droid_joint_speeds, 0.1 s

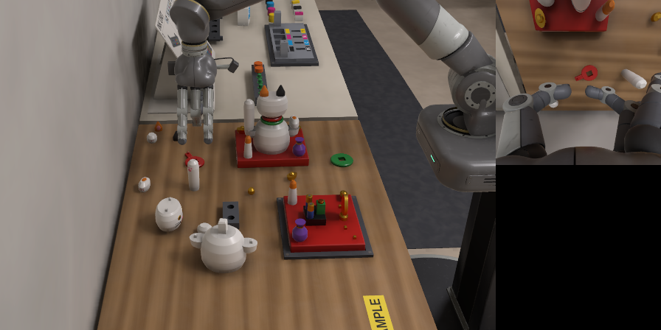R joints 11 40 7 72 -27 81 -115, 713 -74 111, 0 2 -100, 3 100 2, 23, tips 0 -24 157, 30 124 157, 0 22 160, -30 121 160. Torso joints 643. Base. Camera 647 1365 904, -3 -84 -54, -100 4 0

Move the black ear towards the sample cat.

[0.08, 0.57, -0.24, -0.91, 0.02, 0.39, 0.48, 0.85, 0.000, 0.000, 0.000, 0.000, 0.000, 0.000, 0.000, 0.000, 0.000, 0.000, 0.000, 0.000, 0.000, 0.000, 0.000, 0.00]
